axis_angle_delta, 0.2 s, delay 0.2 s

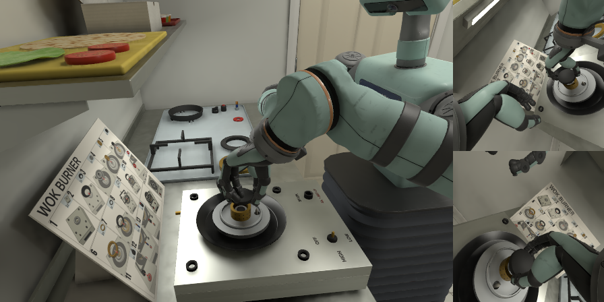R 495 182 166, 1 -1 -100, 100 9 0, 46, tips 13 9 105, 20 67 106, 5 67 106. L 502 313 257, -1 0 -100, -82 58 1, 17, tips 12 -24 104, 19 -54 106, 6 -54 105. Base. Camera 556 680 537, -6 -88 -47, -100 9 -4

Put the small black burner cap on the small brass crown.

right position: 0.0 -0.3 0.0; rotation: 0.98 0.15 -0.13 0.2; gripper: 3.1; thumb: 0.1 1.5 -0.2; index: 0.0 -0.8 -0.1; middle: 0.0 -0.7 -0.2
left position: 0.0 0.0 0.0; rotation: 0.98 0.17 0.13 0.1; gripper: 1.7; thumb: 0.0 -0.1 0.0; index: 0.0 0.0 0.0; middle: 0.0 0.0 0.0
base: 0.0 0.0 0.0
